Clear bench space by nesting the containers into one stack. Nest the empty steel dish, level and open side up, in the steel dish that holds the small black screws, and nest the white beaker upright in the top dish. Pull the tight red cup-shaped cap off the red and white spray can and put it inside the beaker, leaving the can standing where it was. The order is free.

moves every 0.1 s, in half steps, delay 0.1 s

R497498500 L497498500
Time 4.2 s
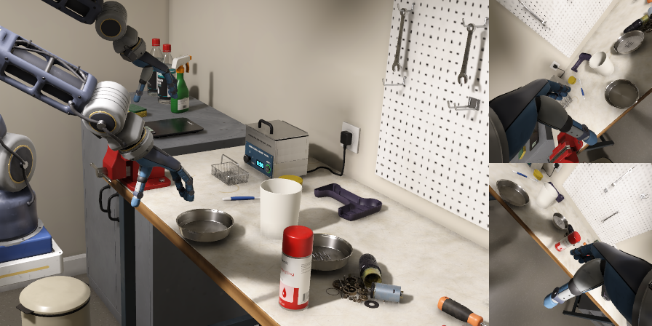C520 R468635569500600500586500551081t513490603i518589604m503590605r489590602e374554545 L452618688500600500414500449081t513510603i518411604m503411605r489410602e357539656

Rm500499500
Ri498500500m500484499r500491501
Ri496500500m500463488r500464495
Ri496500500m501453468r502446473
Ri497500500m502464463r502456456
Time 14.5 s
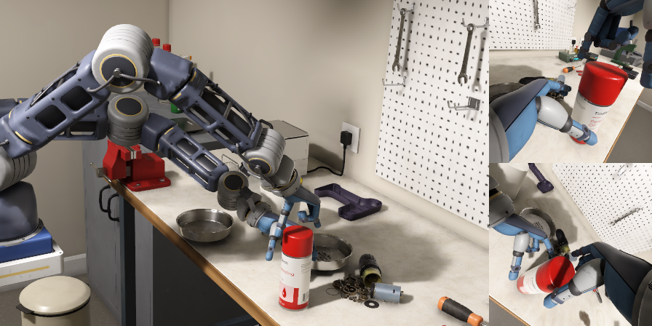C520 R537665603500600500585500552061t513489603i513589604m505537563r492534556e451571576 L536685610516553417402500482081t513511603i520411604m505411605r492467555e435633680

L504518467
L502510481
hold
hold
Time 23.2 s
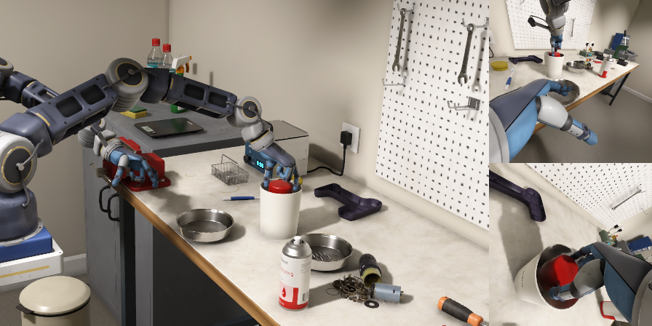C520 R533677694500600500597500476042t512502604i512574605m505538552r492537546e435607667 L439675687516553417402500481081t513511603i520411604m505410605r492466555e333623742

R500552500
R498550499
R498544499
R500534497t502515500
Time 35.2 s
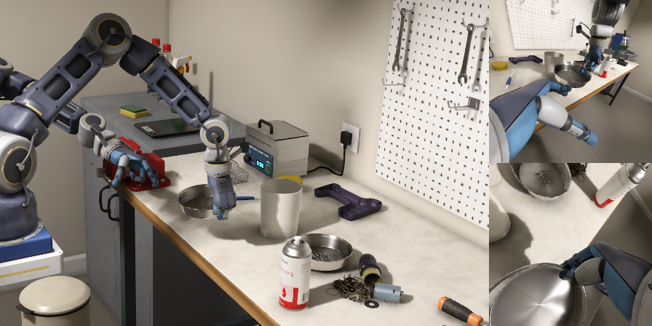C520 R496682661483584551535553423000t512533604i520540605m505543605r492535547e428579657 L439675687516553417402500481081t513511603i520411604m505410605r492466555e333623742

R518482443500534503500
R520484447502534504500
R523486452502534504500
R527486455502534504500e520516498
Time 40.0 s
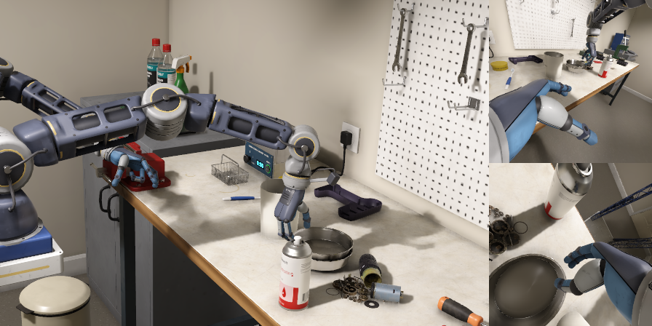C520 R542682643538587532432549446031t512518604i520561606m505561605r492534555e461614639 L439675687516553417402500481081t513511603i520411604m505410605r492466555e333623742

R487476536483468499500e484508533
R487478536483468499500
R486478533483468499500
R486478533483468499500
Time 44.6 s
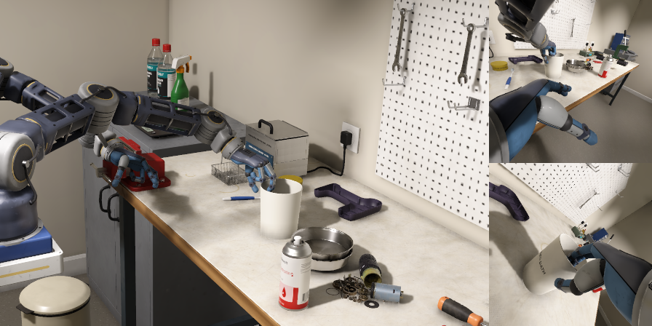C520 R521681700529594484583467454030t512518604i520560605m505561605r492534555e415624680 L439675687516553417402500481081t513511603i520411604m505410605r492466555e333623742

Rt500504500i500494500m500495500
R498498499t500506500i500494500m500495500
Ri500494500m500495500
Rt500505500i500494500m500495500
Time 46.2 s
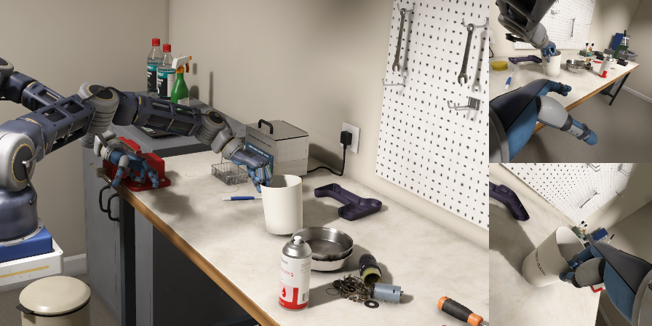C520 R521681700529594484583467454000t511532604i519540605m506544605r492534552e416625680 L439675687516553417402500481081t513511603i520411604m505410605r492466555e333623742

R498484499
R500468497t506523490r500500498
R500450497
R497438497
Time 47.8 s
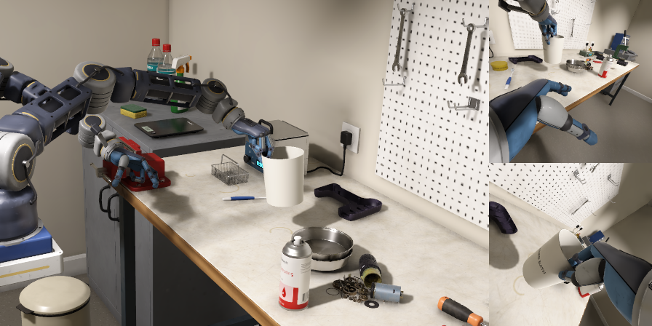C520 R521660700529594484583467454000t513533605i520542605m507544605r492536547e414612679 L439675687516553417402500481081t513511603i520411604m505410605r492466555e333623742

hold
hold
R507492482
R518488465
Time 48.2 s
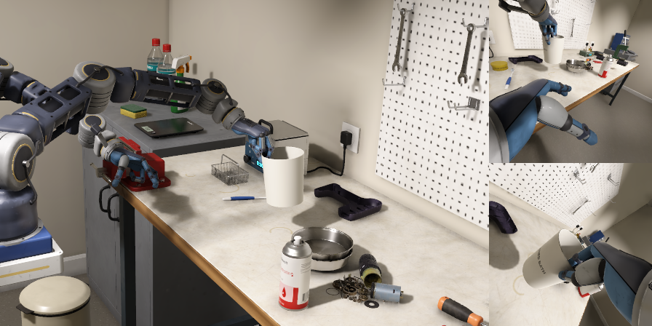C520 R522660700529594484583467454000t513533605i520542605m507544605r492536547e414612679 L439675687516553417402500481081t513511603i520411604m505410605r492466555e333623742

R530482444502500501500
R538480428502500504500
R544482414502500507500t505523489i497492496m497489493
R546490408502500507500e539472475
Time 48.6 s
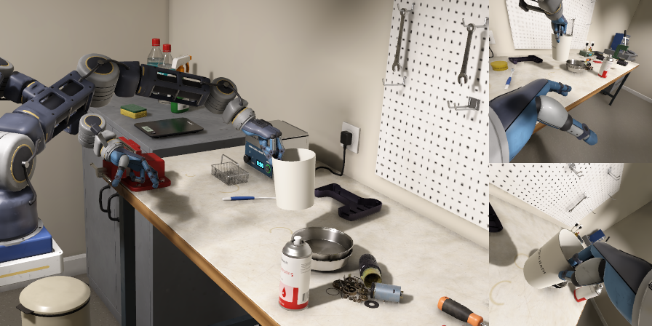C520 R529657687527595485583469454000t513533605i520542605m507544605r492536547e417607676 L439675687516553417402500481081t513511603i520411604m505410605r492466555e333623742

R547496407503500505500e540478473
R547504410503500505500t505522490i498488495m501492496
R545510416503500505500t504521490m502494497
R539516423502500504500
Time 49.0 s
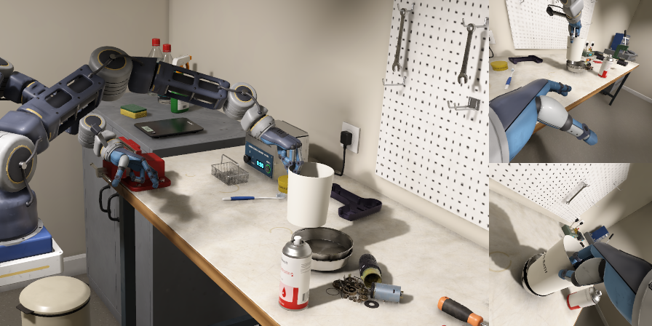C520 R539657668522597487585475453000t515534604i522544606m503543604r492536547e426601670 L439675687516553417402500481081t513511603i520411604m505410605r492466555e333623742

R529514441500500503500t502521490i495489496m501491496
R519508461500500503500
R508502481m500490494 L498498499
hold
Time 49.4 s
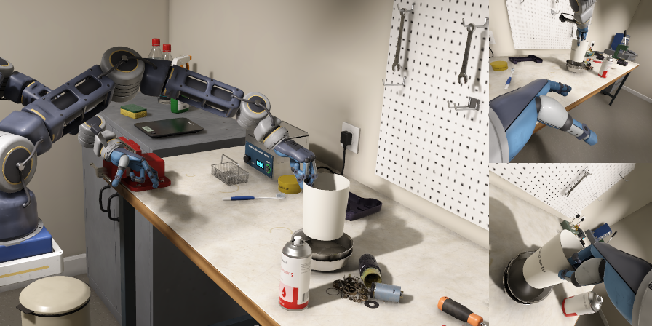C520 R545660657519597487585477453000t514533604i522542606m505544606r492536547e434600665 L439675687516553417402500481081t513511603i520411604m505410605r492466555e333623742

hold
hold
R497514497
R497530497
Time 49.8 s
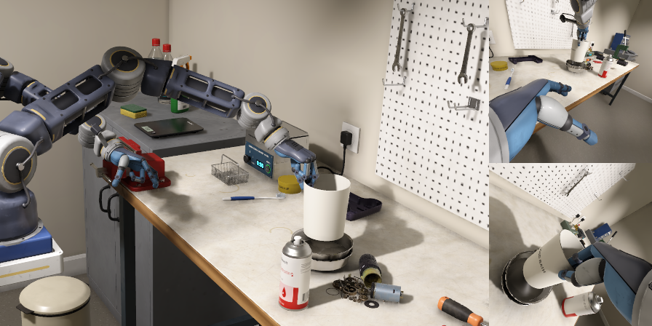C520 R545661657519597487585477453000t514533604i522542606m506544605r492536547e435599664 L439675687516553417402500481081t513511603i520411604m505410605r492466555e333623742

R497540497
R498542496
R498536496
R498526499
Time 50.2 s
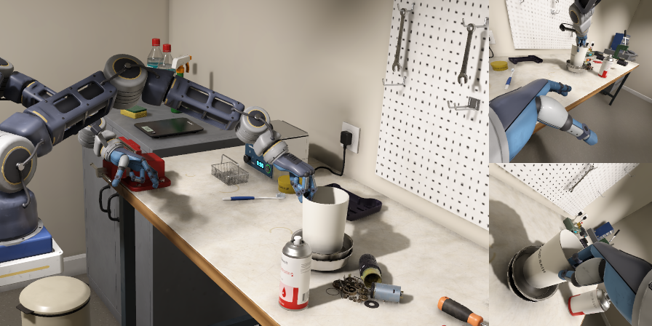C520 R545670656519597487585477453000t514533604i522542606m506544605r492536547e435604665 L439675687516553417402500481081t513511603i520411604m505410605r492466555e333623742

R498514499
R498502499
hold
hold
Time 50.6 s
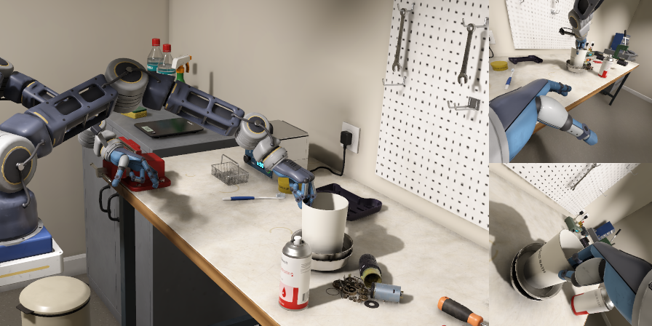C520 R545673656519597487585477453000t514533604i522542606m506544605r492536547e436606666 L439675687516553417402500481081t513511603i520411604m505410605r492466555e333623742

hold
hold
R498500499t502514495i497494498m499494497
Rt500502500i499499500m500499500
Rt500498500i500502501m500502500
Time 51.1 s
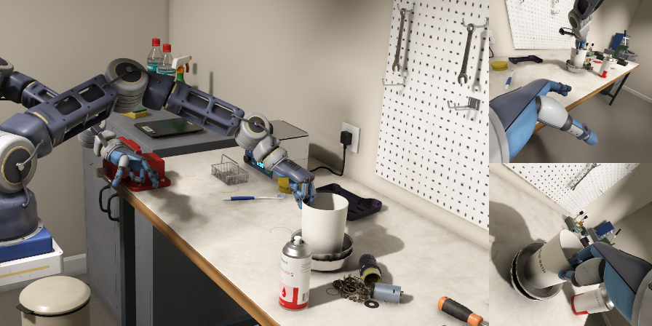C520 R545673656519597487585477453000t514532605i522542606m507544605r492536547e436607666 L439675687516553417402500481081t513511603i520411604m505410605r492466555e333623742

Rt500497500i500504501m500504500
Rt500493499i500508500m500508499r500499501
R500498497t500483499i499517498m500518499r500499504
R500484497t499489500i499515499m499513500r500498505
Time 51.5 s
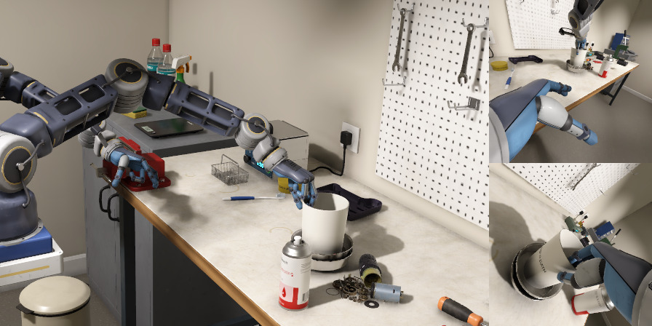C520 R545673656519597487585477453009t514527604i521547606m507550605r492535547e436607666 L439675687516553417402500481081t513511603i520411604m505410605r492466555e333623742

R498468499r500498505
R497446497m499501501r500499505
R498432493
R498422480
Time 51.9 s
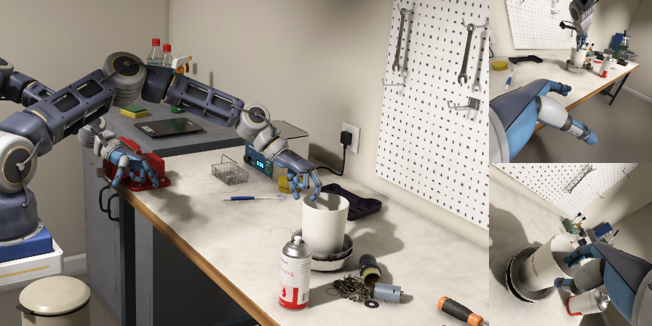C520 R545665656519597487585477453031t513518605i520560605m506561605r492533554e435603665 L439675687516553417402500481081t513511603i520411604m505410605r492466555e333623742

R496422466
R496432451
R496448445
R497464453
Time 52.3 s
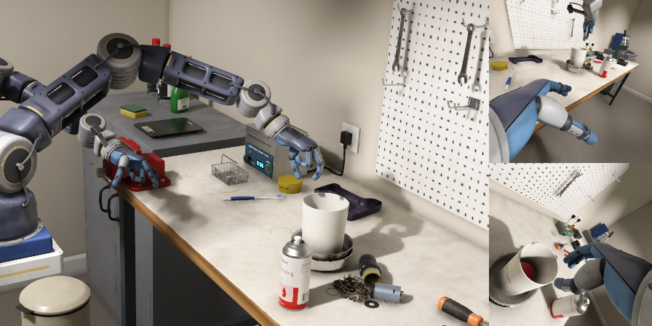C520 R545650648519597487585477453031t513518605i520561605m506561605r492533555e433591661 L439675687516553417402500481081t513511603i520411604m505410605r492466555e333623742

R498476470r500500501
R499488486
R498496493
hold
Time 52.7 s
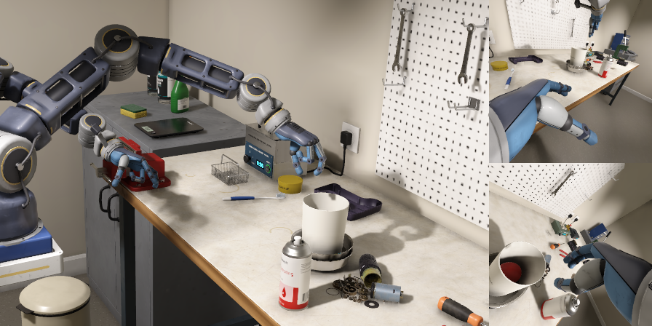C520 R545646643519597487585477453031t513518605i520561605m506561605r492533556e433586658 L439675687516553417402500481081t513511603i520411604m505410605r492466555e333623742

hold
hold
hold
hold
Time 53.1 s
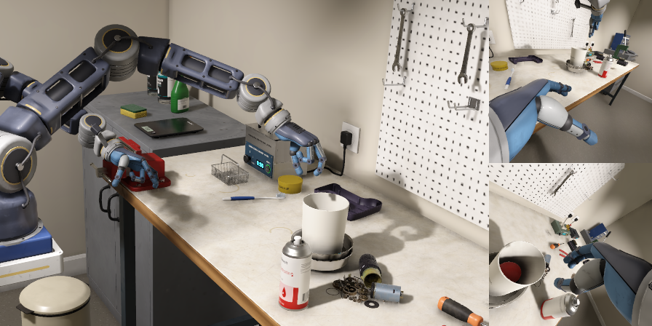C520 R545646643519597487585477453031t513518605i520561605m506561605r492533556e433586658 L439675687516553417402500481081t513511603i520411604m505410605r492466555e333623742

hold
hold
hold
hold
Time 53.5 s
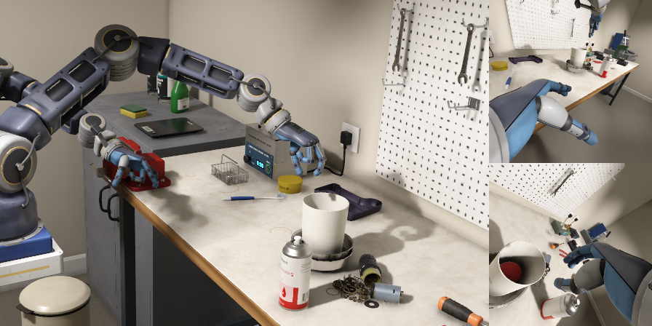C520 R545646643519597487585477453031t513518605i520561605m506561605r492533556e433586658 L439675687516553417402500481081t513511603i520411604m505410605r492466555e333623742

done
